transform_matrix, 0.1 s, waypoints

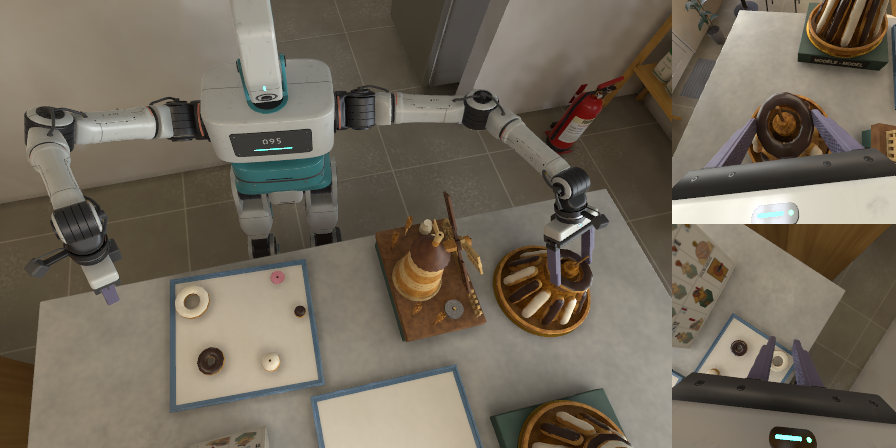R 503 -364 314, 13 -22 -97, -87 -50 0, 32. L 507 740 181, 52 25 -82, 44 -90 0, 102. Base. Camera 833 80 1204, -45 6 -89, 10 99 2
right matrix: 0.482 -0.867 0.129 0.503 -0.838 -0.499 -0.222 -0.364 0.257 -0.001 -0.966 0.314; gripper: 0.032
left matrix: 0.735 0.439 0.516 0.507 0.358 -0.898 0.255 0.740 0.576 -0.003 -0.818 0.181; gripper: 0.102
base: 0.000 0.000 0.000

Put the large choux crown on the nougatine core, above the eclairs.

right matrix: 0.482 -0.867 0.130 0.503 -0.837 -0.499 -0.223 -0.364 0.258 -0.001 -0.966 0.314
left matrix: 0.736 0.440 0.515 0.506 0.358 -0.898 0.255 0.740 0.575 -0.003 -0.818 0.174; gripper: 0.098
